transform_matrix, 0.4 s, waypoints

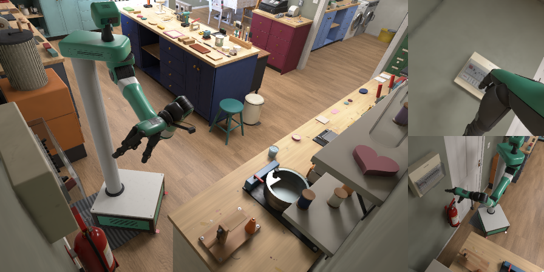R 340 -682 575, -45 -53 -72, -44 -57 69, 86, tips 21 -14 152, 22 130 153, 8 55 93. Camera 581 -1273 1218, 0 75 -66, 99 7 8
matrix: 0.775 -0.445 -0.448 0.340 -0.631 -0.566 -0.531 -0.682 -0.018 0.695 -0.719 0.575; gripper: 0.086; thumb: 0.021 -0.014 0.152; index: 0.022 0.130 0.153; middle: 0.008 0.055 0.093

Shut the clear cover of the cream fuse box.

done
